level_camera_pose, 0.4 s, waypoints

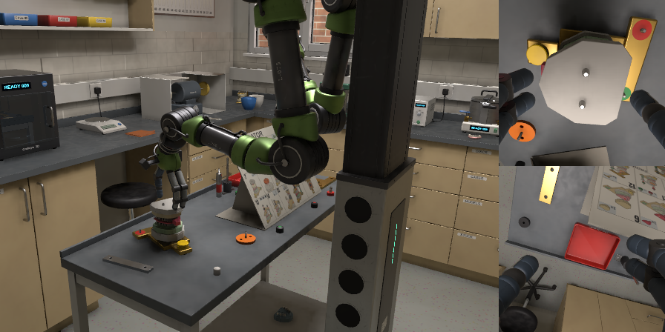R 146 257 1701, 0 100 0, -15 0 -99, 78, tips 0 -48 146, 12 47 147, -12 47 147. L -213 452 1163, 1 100 -1, -64 1 77, 86, tips 0 53 145, 12 -50 147, -12 -50 147. Base. Camera 590, 1 29 96, 100 -2 0
R537564675500600500485500401078t500500500i500500500m500500500 L447613541501600499436501577086t500500500i500500500m500500500 B500500500

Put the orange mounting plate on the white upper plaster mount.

R537564675500600500485500401079i500501500 L448608538498600503438496579089t500501500i500498500m500497500
